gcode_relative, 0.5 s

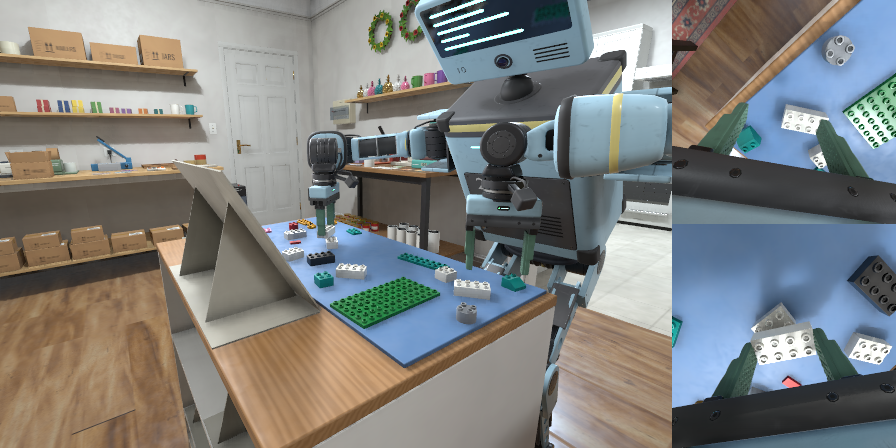R 481 -325 65, -1 -1 -100, 83 55 -1, 62. L 446 139 81, 0 0 -100, 53 -85 0, 78. Base. Camera 1013 414 304, -59 -77 -24, -79 61 -2

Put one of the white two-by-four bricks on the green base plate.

T1 G91 G1 X52.9 Y106.4 Z0.7 A0.0 B-0.3 C-12.2 S52.5
